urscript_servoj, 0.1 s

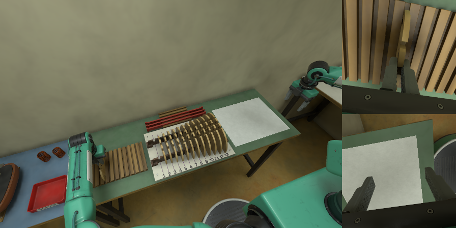R joints 132 71 -124 113 -76 91 -52, 493 -410 981, 0 0 -100, -100 1 0, 82. L joints 101 74 -105 72 94 -86 -4, 566 671 874, 0 0 -100, -1 -100 0, 8. Torso joints 528. Base. Camera 106 392 1646, 63 -17 -76, -31 -95 -5
servoj([2.3068, 1.2369, -2.1632, 1.9650, -1.3216, 1.5909, -0.8998]) # right
rq_move(65) # right
servoj([1.7605, 1.2993, -1.8391, 1.2527, 1.6475, -1.4981, -0.0695]) # left
rq_move(238) # left
set_torso([0.528])
set_base([0.000, 0.000, 0.0000])

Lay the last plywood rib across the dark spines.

servoj([1.7750, 1.2999, -1.8283, 1.2525, 1.6441, -1.5222, -0.0702]) # left
rq_move(240) # left
set_base([0.000, 0.000, -0.0001])
